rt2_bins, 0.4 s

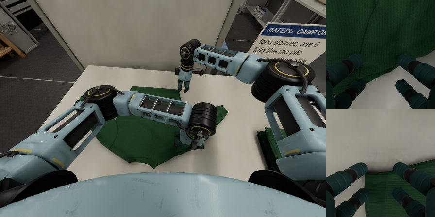R 570 -113 57, 0 0 -100, -99 10 0, 30, tips 19 -24 131, 19 23 131, -19 23 131, -19 -23 131. L 251 -102 56, 0 1 -100, -10 -99 -1, 39, tips 18 28 131, 19 -28 131, -19 -28 131, -19 28 131. Base. Head 0 57. Camera 124 -1 527, 54 0 -84, 0 -100 0

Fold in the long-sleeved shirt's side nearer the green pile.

0 128 129 115 128 128 128 186 128 128 128 128 128 128 128 128 128 128 128 129 130 127 115 128 128 128 165 128 128 128 128 128 128 128 128 128 128 128 128 128 128 128 128 128
